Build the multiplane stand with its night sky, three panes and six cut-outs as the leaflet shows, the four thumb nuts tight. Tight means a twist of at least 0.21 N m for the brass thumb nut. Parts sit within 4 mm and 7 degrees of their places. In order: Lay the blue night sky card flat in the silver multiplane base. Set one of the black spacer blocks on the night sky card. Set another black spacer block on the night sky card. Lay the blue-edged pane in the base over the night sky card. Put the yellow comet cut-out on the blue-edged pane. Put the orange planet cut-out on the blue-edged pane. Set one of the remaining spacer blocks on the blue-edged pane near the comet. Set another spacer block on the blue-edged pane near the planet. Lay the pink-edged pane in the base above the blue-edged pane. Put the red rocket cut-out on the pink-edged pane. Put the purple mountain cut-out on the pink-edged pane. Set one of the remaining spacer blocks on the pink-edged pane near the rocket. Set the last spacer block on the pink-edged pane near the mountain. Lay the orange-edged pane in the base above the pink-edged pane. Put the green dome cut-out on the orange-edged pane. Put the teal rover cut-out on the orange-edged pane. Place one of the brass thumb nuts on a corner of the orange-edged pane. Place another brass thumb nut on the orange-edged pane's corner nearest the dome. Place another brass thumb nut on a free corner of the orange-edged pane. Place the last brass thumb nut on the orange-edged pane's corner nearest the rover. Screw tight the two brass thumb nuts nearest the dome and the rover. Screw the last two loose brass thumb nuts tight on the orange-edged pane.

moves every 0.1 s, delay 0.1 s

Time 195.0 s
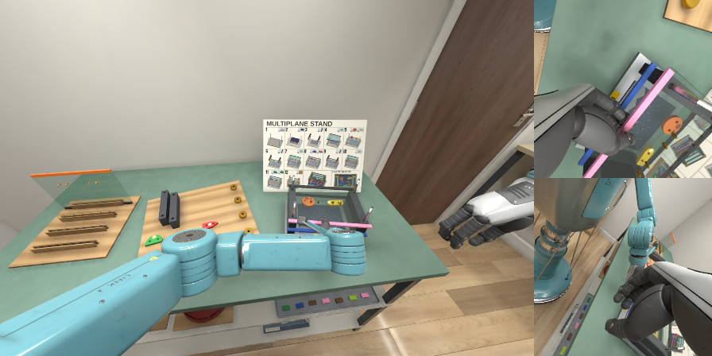C540 R597582299500600500400500505026t516526625i524567626m506568626e633544233 L543614335528518594509402517000t514461624i524445625m506446626e465582291 E504539

Lt500501500
L500501500t500501499i500498499m499498499
Lt500501500i500497500m499497500
Lt500505499i500494500m500493500
Lt500508500i500493501m501491500
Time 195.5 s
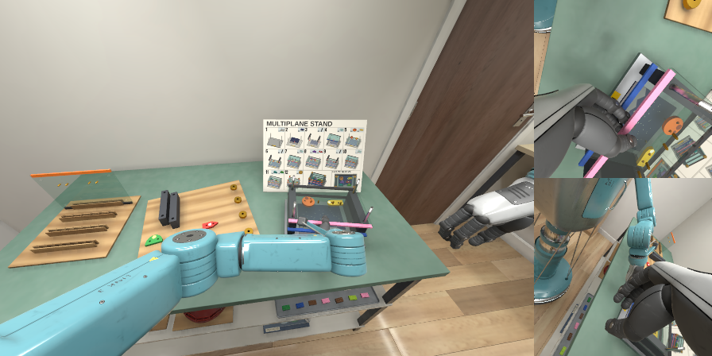C540 R597582299500600500400500505026t516526625i524567626m506568626e633544233 L543615335528518594509402517006t515464624i524443625m505444626e465582291 E504539

hold
Lt500503500
hold
Lt501499500
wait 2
L500500499
L498500494
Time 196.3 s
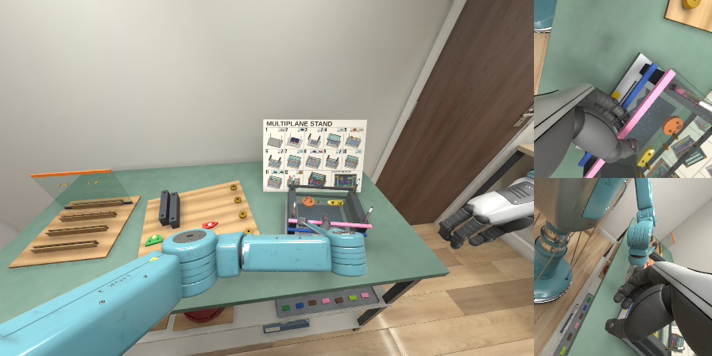C540 R597582299500600500400500505026t516526625i524567626m506568626e633544233 L543615335528518594509402517020t515471624i524437626m506435626e465582291 E504539

L496500487
L494497480
L492493476500499499500
L488483483501494495500e493497504
L483473492503489491500e492489510
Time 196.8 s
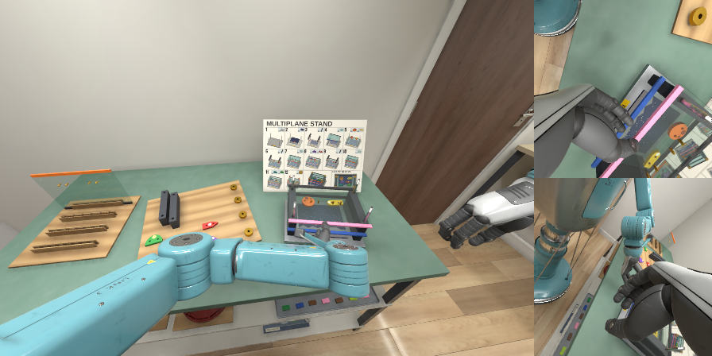C540 R597582299500600500400500505026t516526625i524567626m506568626e633544233 L540612326527518595507402517020t515470624i524437626m506435626e463584290 E504539

L479470502505483487500e491485513
L476472509505479483500e490486512
L475473512506478482500e489484512
L474474511506478482500e489482512
L473474510506478482500e489478514
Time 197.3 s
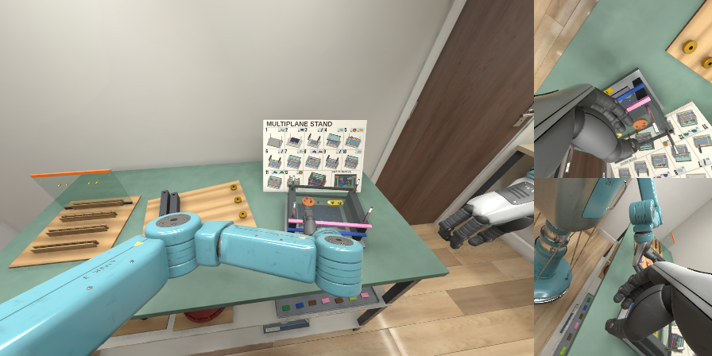C540 R597582299500600500400500505026t516526625i524567626m506568626e633544233 L526597329497506600475403505020t515470624i524437626m506435626e458577296 E504539

L472474510506478481500e489481512
L472475510506478481500e490491506
L471477509506478482500e490498502
L471479509507478482500e490497503
L471481511507478482500e488471512
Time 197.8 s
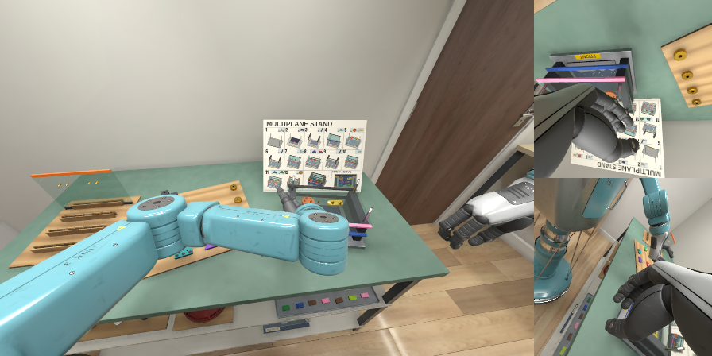C540 R597582299500600500400500505026t516526625i524567626m506568626e633544233 L509583334458503591446418479020t515470624i524437626m506435626e452570301 E504539

L471483513507478482500e486449517
L471485514507478482500e486448513
L471488515507478481500e487461507
L471489516507478481500e486470504
L472491517507478482500e486479502
